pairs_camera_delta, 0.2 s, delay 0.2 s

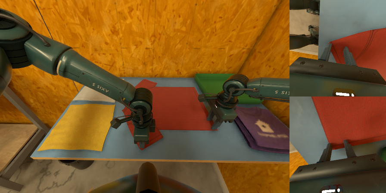R 307 120 516, 0 76 65, 2 -65 76, 39. L -10 172 451, 0 76 65, 2 -65 76, 39. Base. Camera 1247, 0 -76 -65

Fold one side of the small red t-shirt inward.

R: position x=+0 y=+2 z=+2 rotation rx=+0.1 ry=+0.0 rz=+0.0 | L: position x=+0 y=+1 z=+1 | base forward=+0 left=+0 turn_left=+0.0
